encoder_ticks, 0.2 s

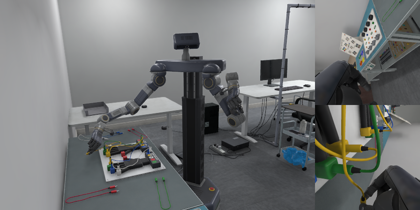R joints 47 48 -55 51 73 -36 -103, 690 -376 822, 62 -35 -70, 50 86 2, 0, tips 14 35 124, 16 56 126, 6 44 64, -10 42 57, -21 41 52. L joints 84 39 -27 136 45 -111 -47, 320 447 1075, 20 62 -76, -95 31 0, 11, tips 15 -28 125, 15 -65 125, 6 -44 74, -10 -41 66, -21 -39 60. Torso joints 580. Base. Camera 1606 674 1451, -83 -49 -25, -50 87 -4
2584,2591,1428,2625,2883,1636,875,0,14,35,124,16,56,126,6,44,64,-10,42,57,-21,41,52,3008,2493,1745,3599,2562,787,1515,11,15,-28,125,15,-65,125,6,-44,74,-10,-41,66,-21,-39,60,580,0,0,2048

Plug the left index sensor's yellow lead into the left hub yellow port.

2589,2593,1407,2736,2702,1568,1180,0,15,43,122,18,47,123,6,45,63,-10,42,57,-21,41,52,3006,2495,1745,3598,2563,787,1516,12,15,-28,125,15,-65,125,6,-44,74,-10,-41,65,-21,-39,59,579,0,0,2048
